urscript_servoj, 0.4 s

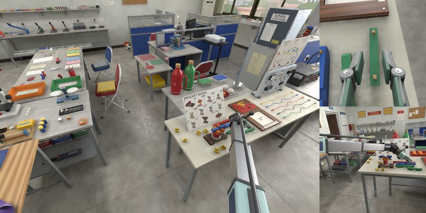R joints -1 78 230 190 -49 -48 -110, 1041 -103 94, 57 -55 -62, -70 -72 0, 28. Torso joints 704. Base. Camera 33 205 926, 71 32 -63, 42 -91 0
servoj([-0.0256, 1.3647, 0.230, 0.190, -0.8545, -0.8415, -1.9251])
rq_move(180)
set_torso([0.704])
set_base([0.000, 0.000, 0.0000])

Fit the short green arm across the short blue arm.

servoj([-0.0136, 1.3512, 0.235, 0.196, -0.8618, -0.8236, -1.9183])
rq_move(182)
set_base([0.000, 0.000, 0.0002])
